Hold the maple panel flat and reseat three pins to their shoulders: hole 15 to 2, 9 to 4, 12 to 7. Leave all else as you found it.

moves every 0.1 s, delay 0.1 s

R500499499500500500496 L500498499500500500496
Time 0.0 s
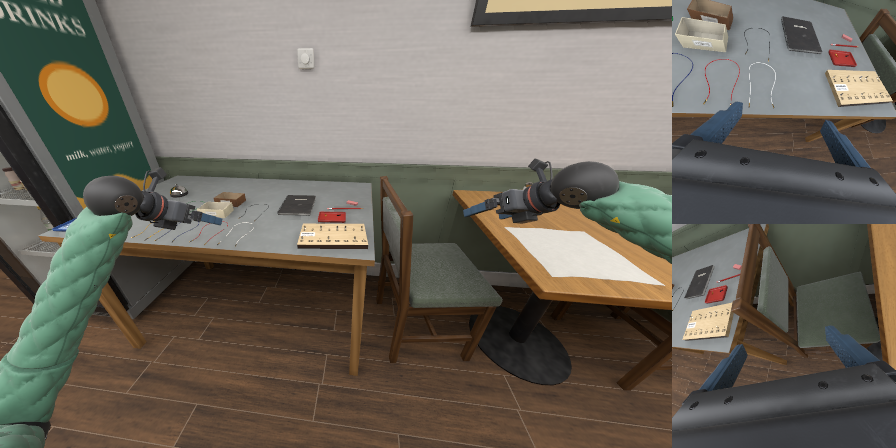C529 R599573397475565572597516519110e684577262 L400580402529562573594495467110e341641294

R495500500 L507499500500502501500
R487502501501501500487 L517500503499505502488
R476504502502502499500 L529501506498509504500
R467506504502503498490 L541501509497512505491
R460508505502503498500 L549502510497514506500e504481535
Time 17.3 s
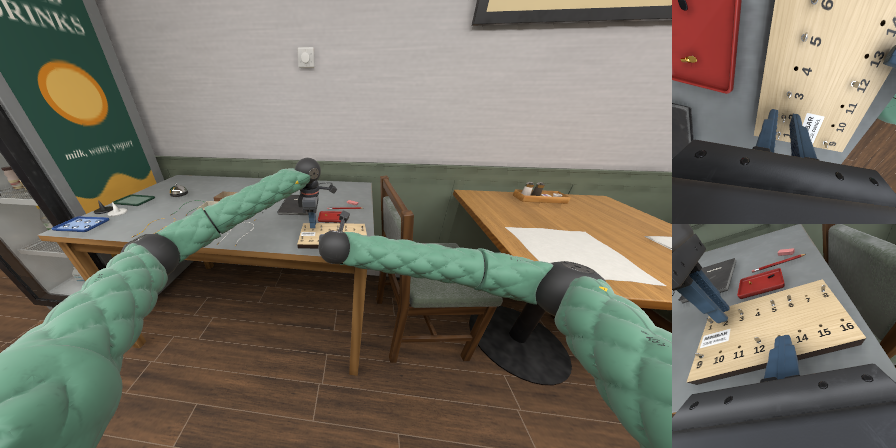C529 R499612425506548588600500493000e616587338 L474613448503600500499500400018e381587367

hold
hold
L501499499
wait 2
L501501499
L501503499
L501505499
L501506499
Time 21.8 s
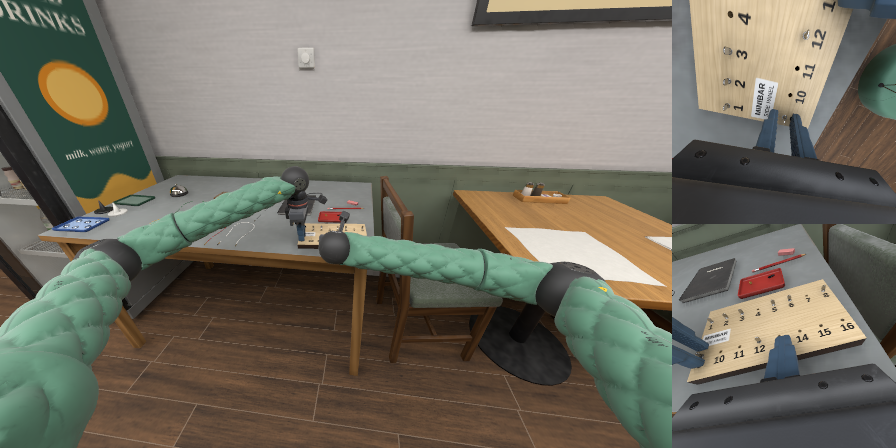C529 R499613425506548588600500493000e616587338 L466615430503600500498500400018e364585358

hold
hold
hold
hold
hold
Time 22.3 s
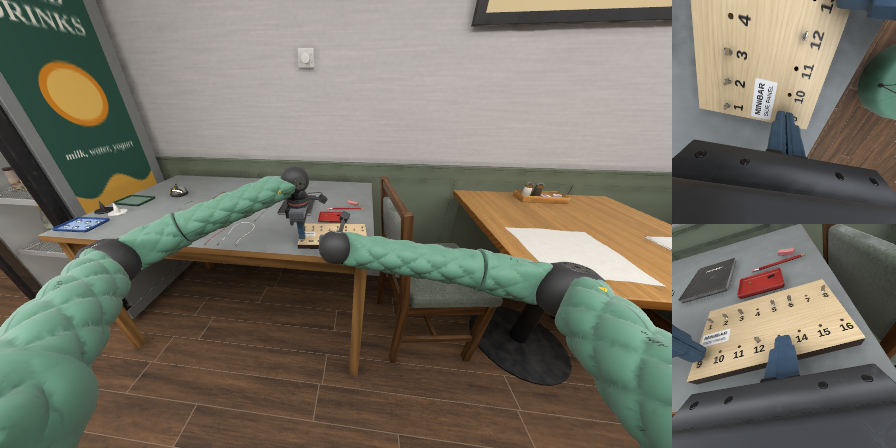C529 R499613425506548588600500493000e616587339 L466614430503600500498500400000e364585358

L500498499
L500495499
L500491499
L500487499
L502481500
L505479503
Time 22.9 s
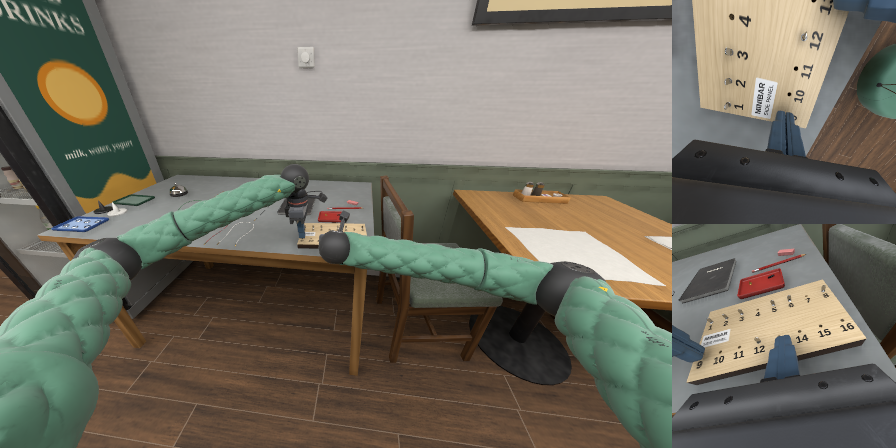C529 R499612424506548588600500493000e616587338 L466611429503600500498500400000e364583358

L516487511
L528495520
L537498526
L540498529
L537499526
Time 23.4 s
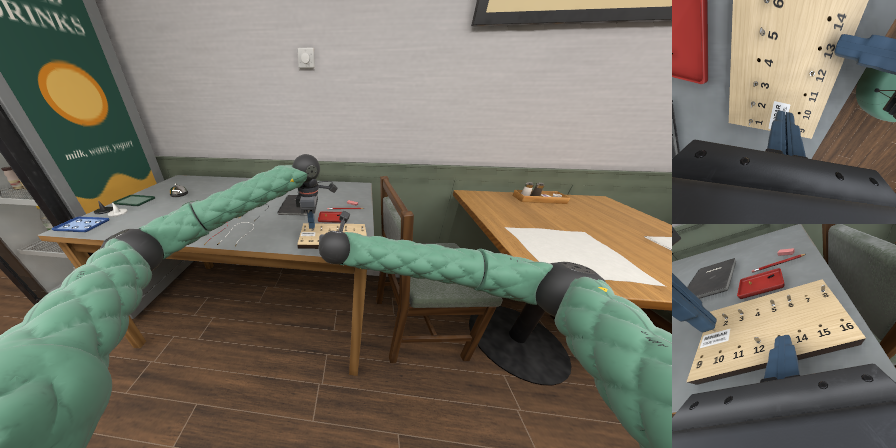C529 R499613425506548588600500493000e616587338 L476607438503600500498500400000e376582366

L531500522
L519505514
L509510506
R500509499 L503509501
L501505499
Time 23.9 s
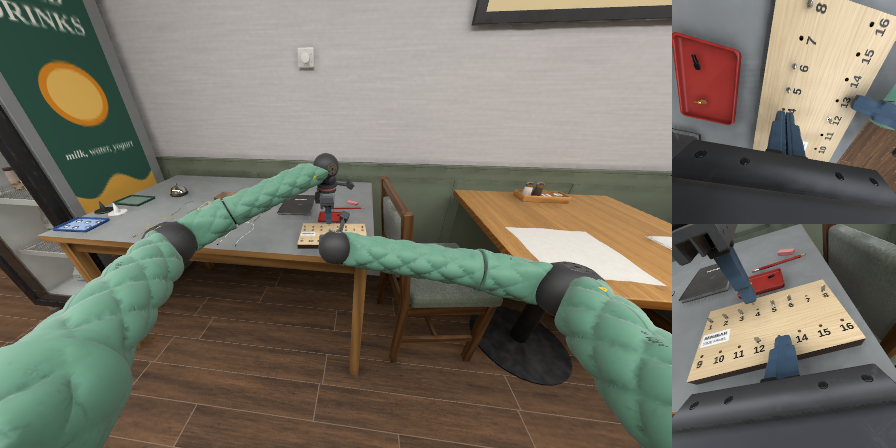C529 R499612424506548588600500493000e615587338 L490609448503600500498500400000e391582372

hold
hold
R501509499
L500498499
hold
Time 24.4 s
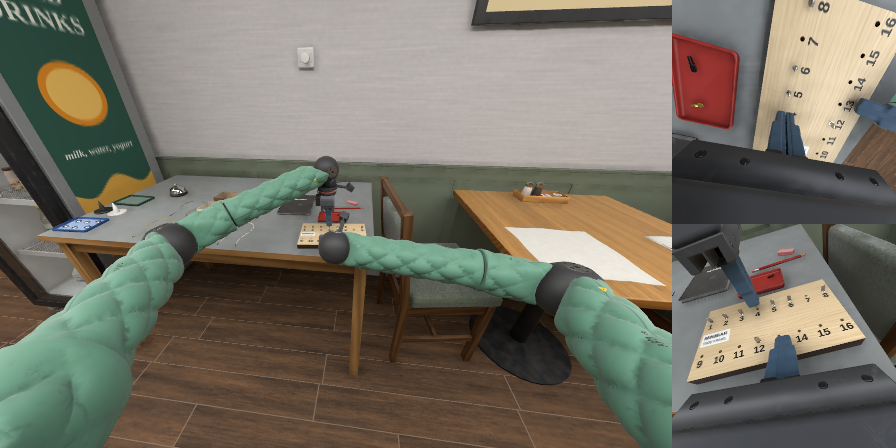C529 R499612424506548588600500493000e615587338 L490611448503600500498500400000e390583372

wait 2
L501500500
L501501500
L501502499
L500502499
L500502499
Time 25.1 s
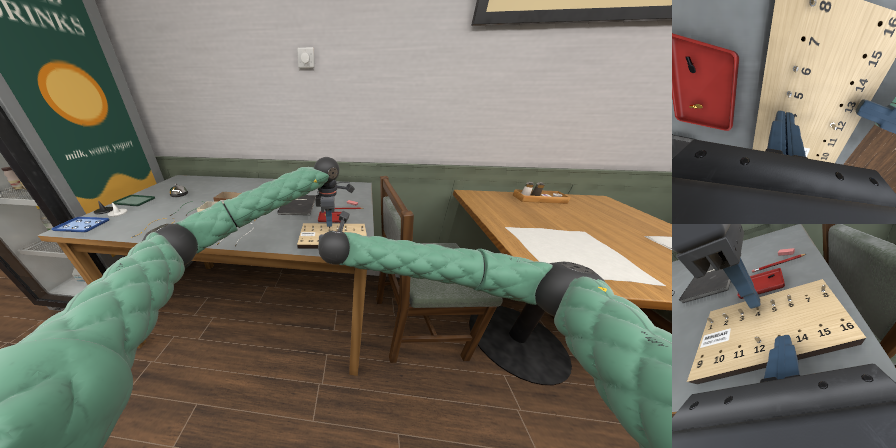C529 R499613424506548588600500493000e615587338 L490612448503600500498500400000e391583372

L501503500
L501502500
L501503500
hold
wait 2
L501504500
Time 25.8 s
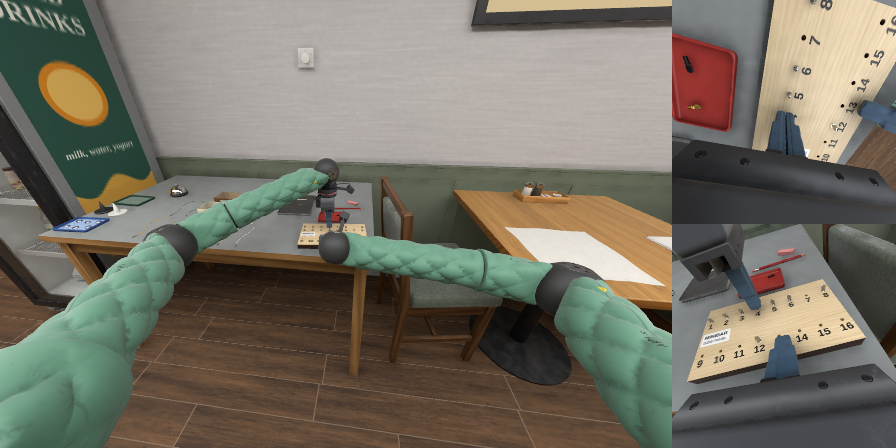C529 R499613425506548588600500493000e615587339 L490613448503600500498500400000e391583372

L501506499
L501507500
L501508500
L501509500
L500508499
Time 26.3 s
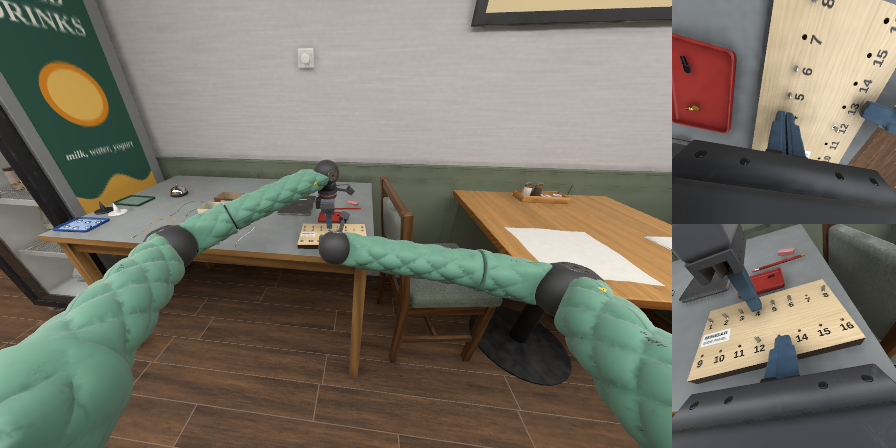C529 R499613425506548588600500493000e615587339 L490614448503600500498500400000e391584372

L501508499
L501509499
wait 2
L501506499
L501504499
L501502499
L501500499
L501499499
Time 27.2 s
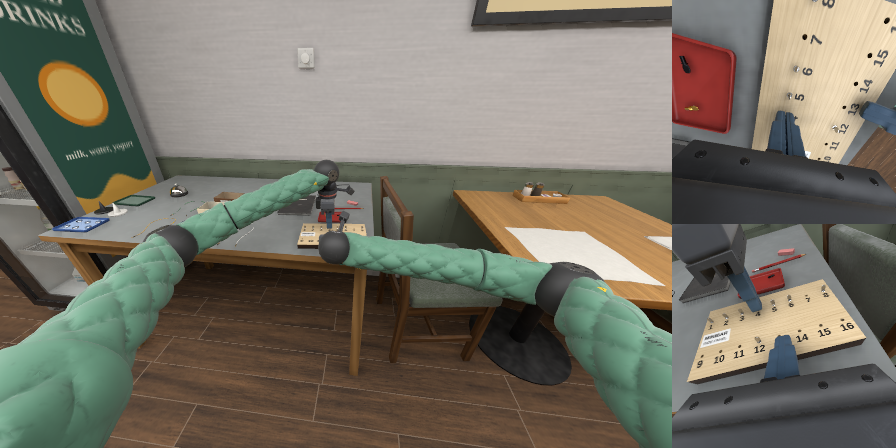C529 R499612425506548588600500493000e615587339 L490614448503600500498500400000e391584372

L501498499
hold
hold
L501498499501500500518
hold
hold
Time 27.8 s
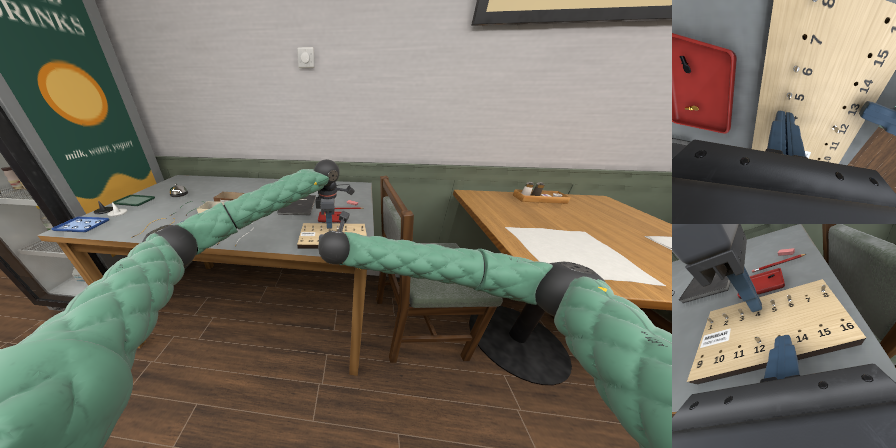C529 R499612424506548588600500493000e615587338 L490614448503600501498501400006e391584372

hold
L500494500
L500486499
L500481494
L500483486e498493501
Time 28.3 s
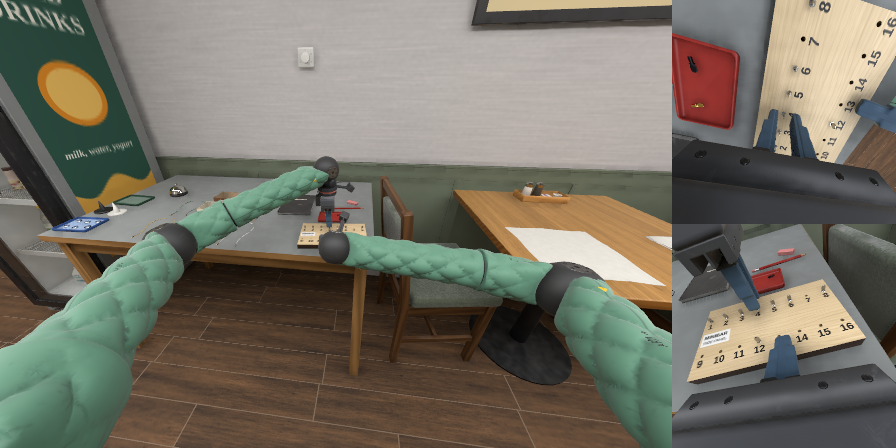C529 R499613424506548588600500493000e615587338 L490610448503600501498501400018e390583372

L500488475499500500500e489487498
L500494464e484491495
L499500462
L500507470
L501511481
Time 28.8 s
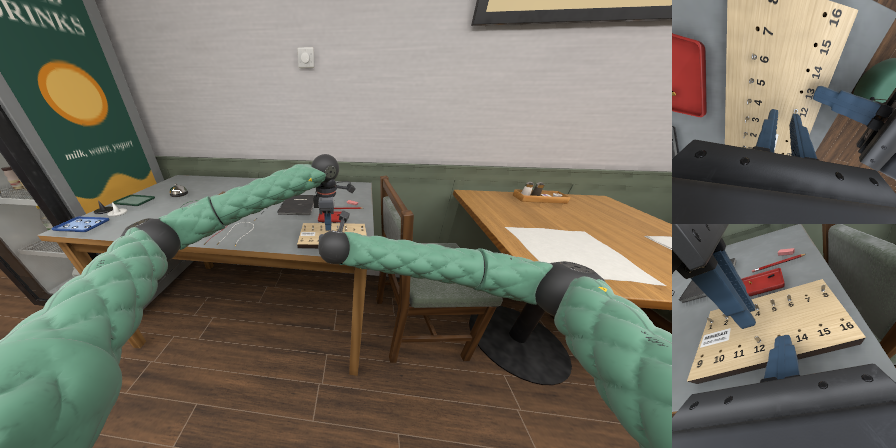C529 R499612424506548588600500493000e615587339 L489607431503600501498501400018e381579369

L502514491
L501514497
L500511498
L500505499
hold
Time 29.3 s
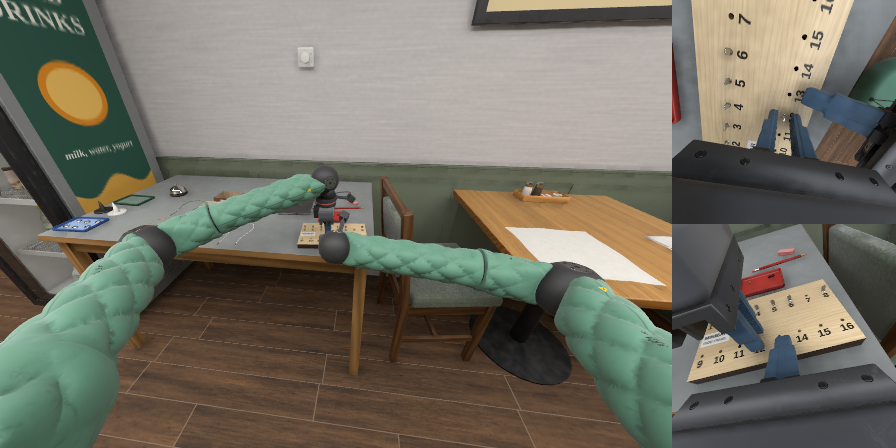C529 R499612424506548588600500493000e615587338 L489614429503600500498500400018e380581368

hold
L501499499500500500482
hold
hold
hold
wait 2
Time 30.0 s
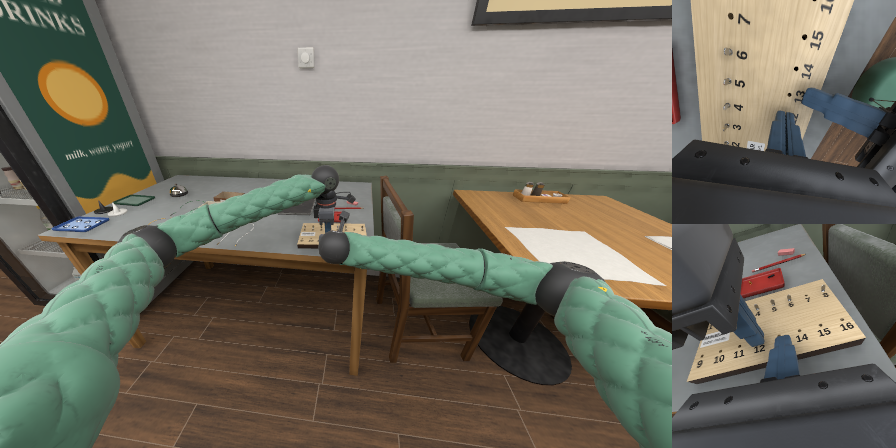C529 R499612425506548588600500493000e615587338 L490614429503600500498500400000e380582368

L500497499
L500494499
L500490499
L501487499
L502484500
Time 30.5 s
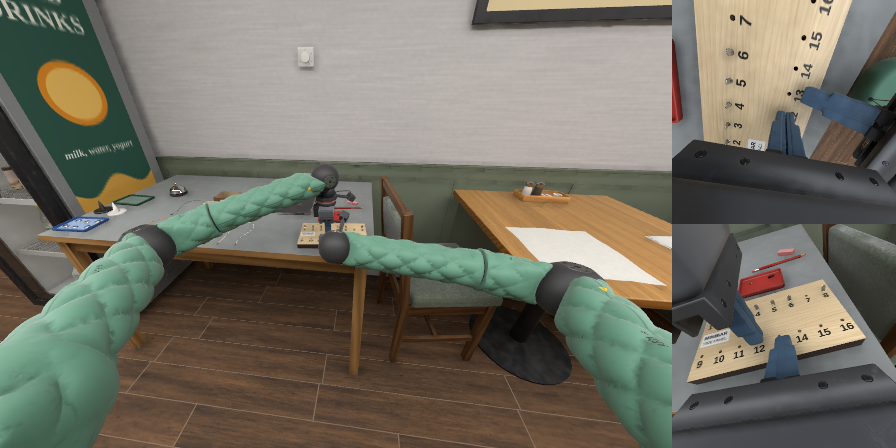C529 R499612424506548588600500493000e615587338 L490611429503600500498500400000e380580368

L505484503
L516488511
L528494519
L537498526
L539499529
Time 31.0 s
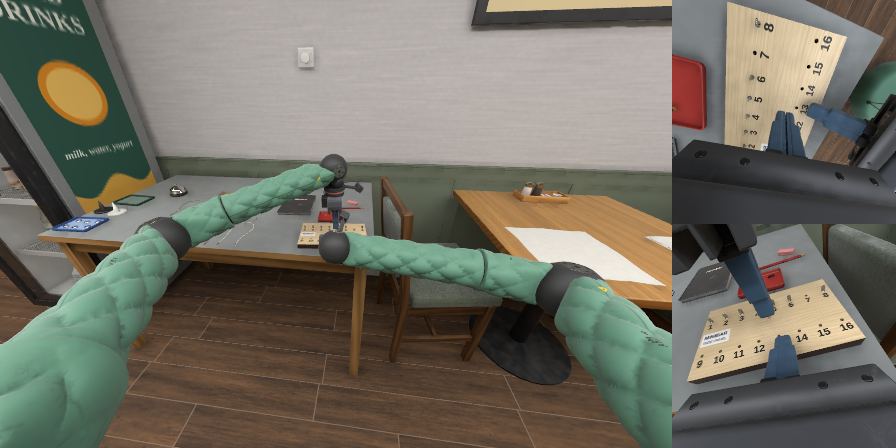C529 R499612425506548588600500493000e615587338 L498606435503600500498500400000e388578372

R501509499 L537499527
L532500522
L519505513
L509510506
R500509500 L502510502
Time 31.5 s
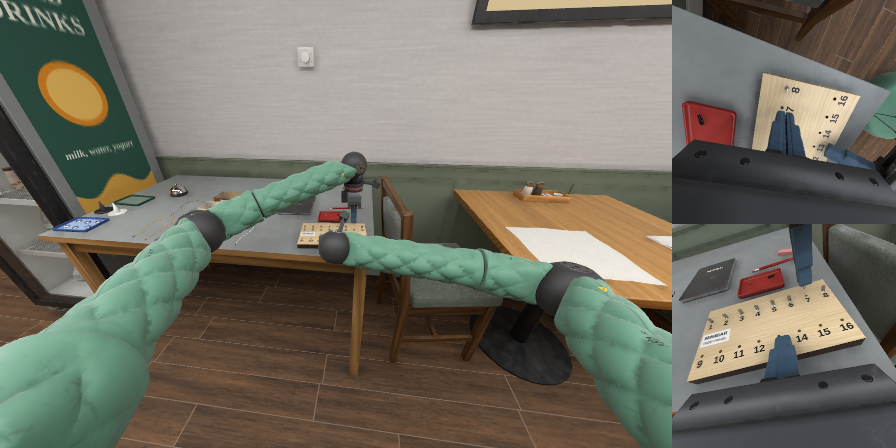C529 R499612424506548588600500493000e615587338 L513608447503600500498500400000e408576379

L501505500
L501501499
hold
R502509499
L500499499
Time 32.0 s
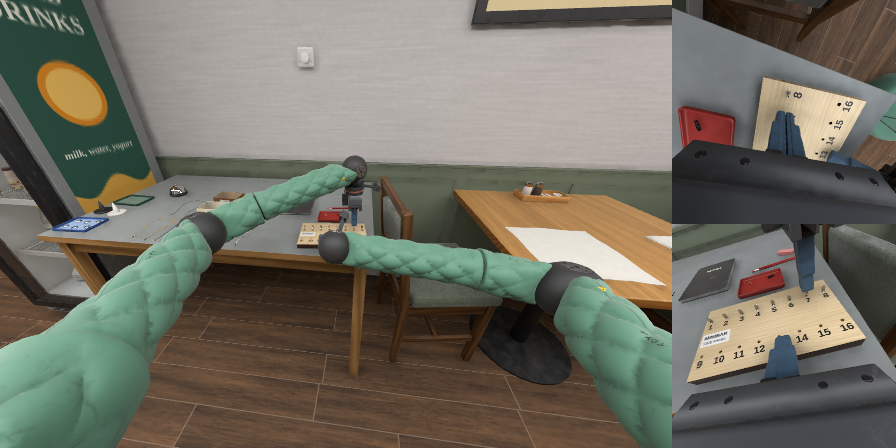C529 R499612424506548588600500493000e615587338 L514610447503600500498500400000e409578378

hold
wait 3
L500500500
L500501500
L500502500
L501502499
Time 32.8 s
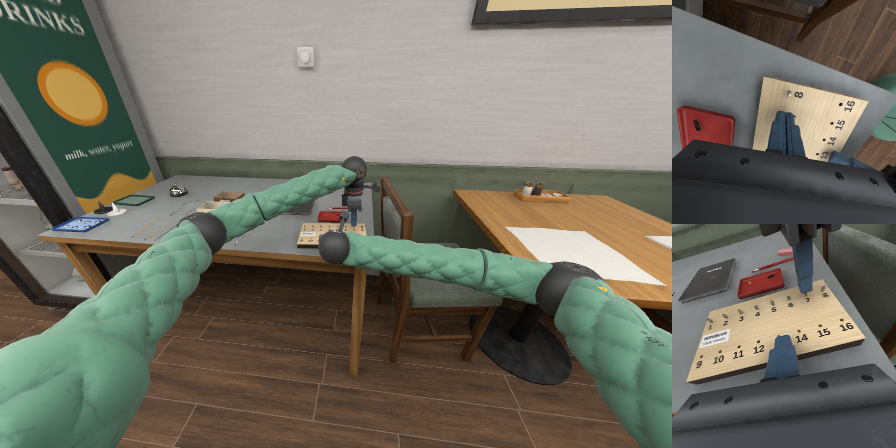C529 R499612424506548588600500493000e615587338 L513611448503600500498500400000e408578378

L501501499
L500502500
L500502500
L500503500
hold
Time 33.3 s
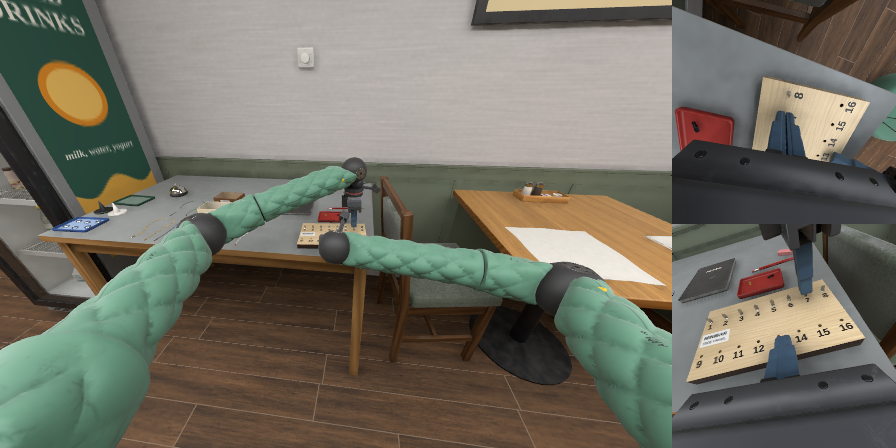C529 R499612425506548588600500493000e615587339 L514612448503600500498500400000e408578379

hold
L501504500
L501506500
L501507500
L500508500
L500507500
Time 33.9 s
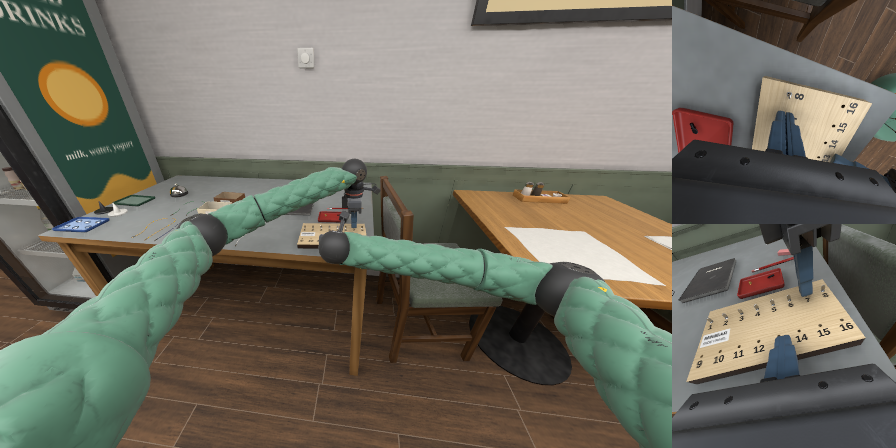C529 R499612425506548588600500493000e615587339 L514614448503600500498500400000e409579379

L500507499
L500508499
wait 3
L501506499
L501503499
L501501499
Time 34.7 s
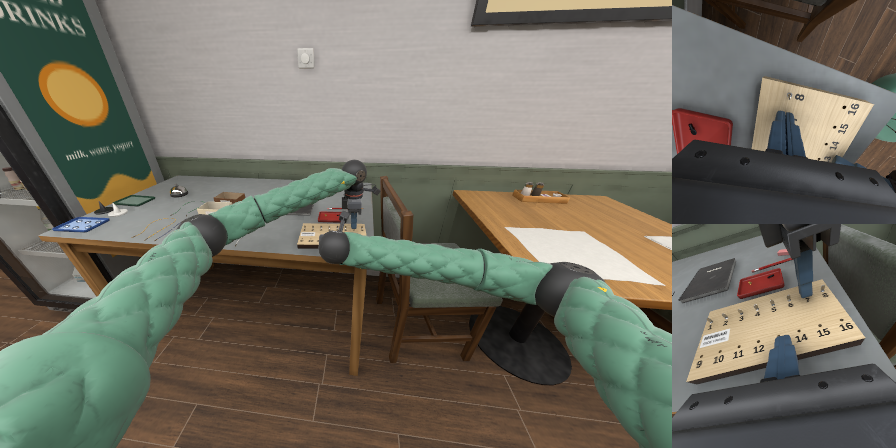C529 R499612425506548588600500493000e615587339 L514614448503600500498500400000e409579379

L500500499
L500498499
R500509499
hold
R501509499 L501497499
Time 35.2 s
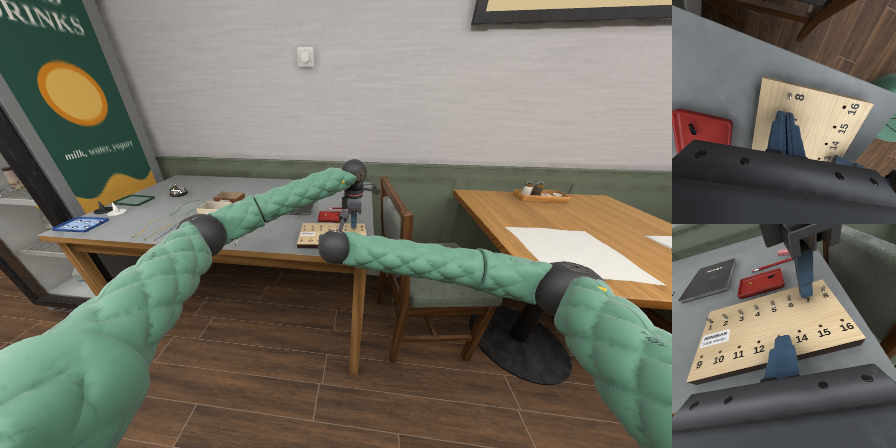C529 R499612425506548588600500493000e615587338 L513614448503600500498500400000e408579378

hold
hold
L501497500500500500518
hold
hold
L500499499
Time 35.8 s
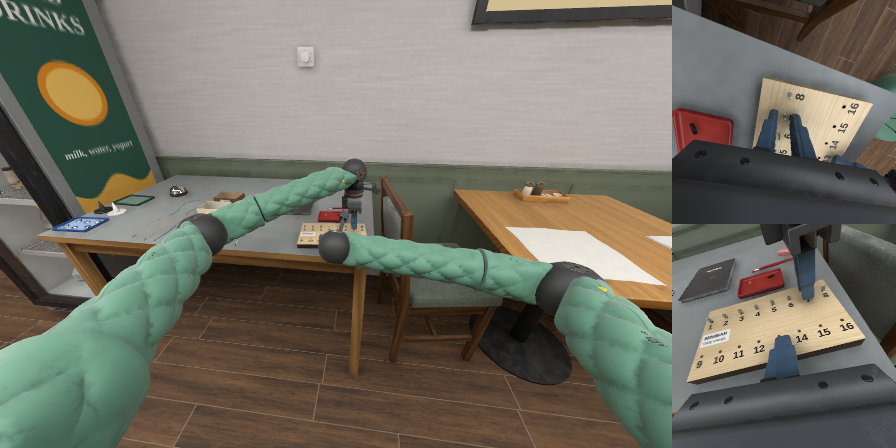C529 R499612424506548588600500493000e615587338 L514613448503600500498500400018e409579378

R501507499 L500498499
R501499499 L500490499
R501488499 L501479498
R502475497e502487502 L499471497
R505466493499500500522 L494466494500500500514
R515467484 L483468488
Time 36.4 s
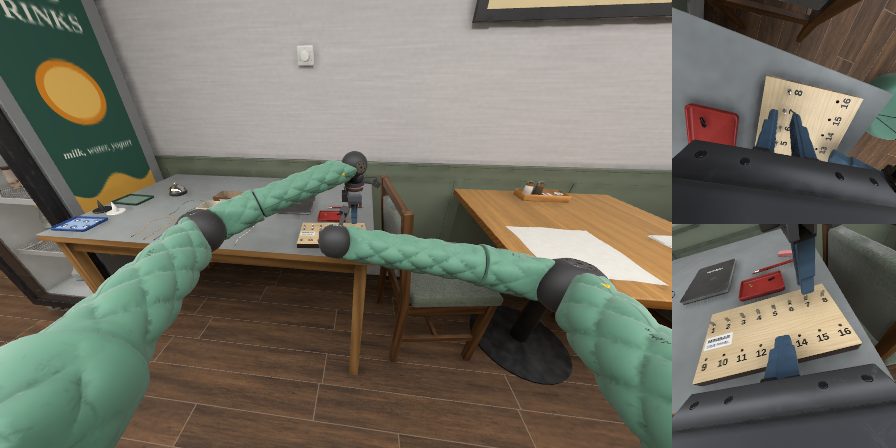C530 R499606423506550587600500493000e616581338 L513604446503600500498500400018e407573378

R523472476500500500540 L472471482500500500520e473480495
R527474472500500500535 L467475479e466479492
R528476472500500500522 L467476480500500500506
R524482477 L474483483
R515489485 L484489489e486492495
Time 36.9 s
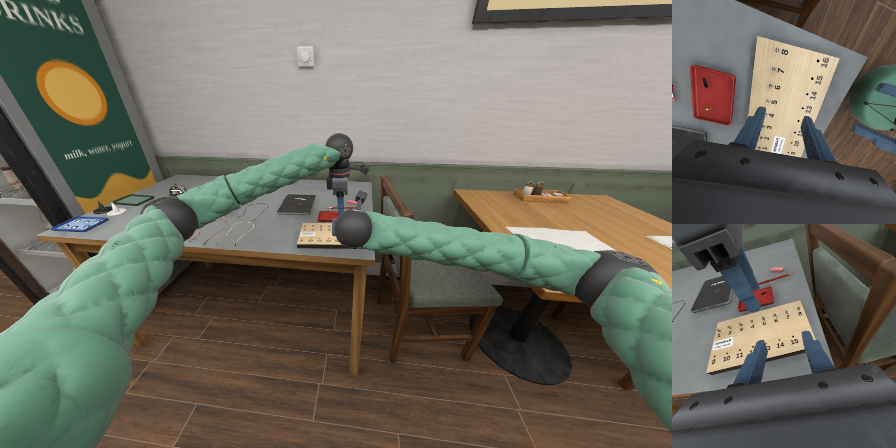C530 R512591411506550587600500493050e631575331 L497590438504600500498501400050e390565374

R507495493 L492495495
hold
R501499499
L501498499
hold
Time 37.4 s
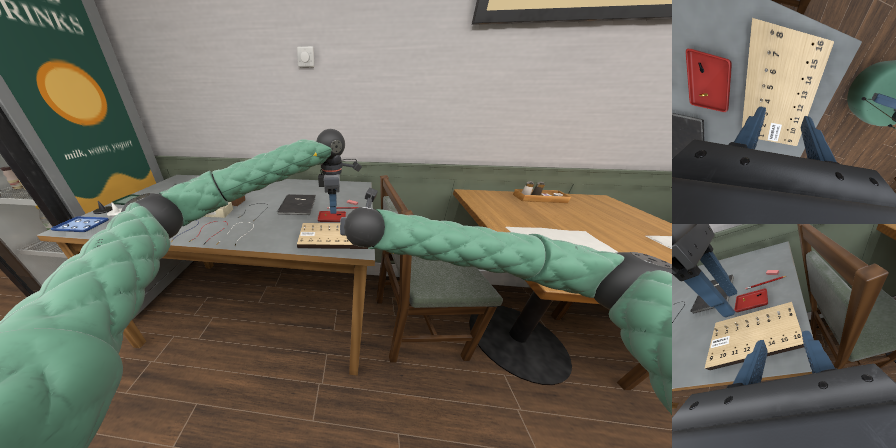C530 R515590408506550586600500493050e632575330 L494589436504600500498500400050e387563372

hold
hold
R500499499
hold
hold
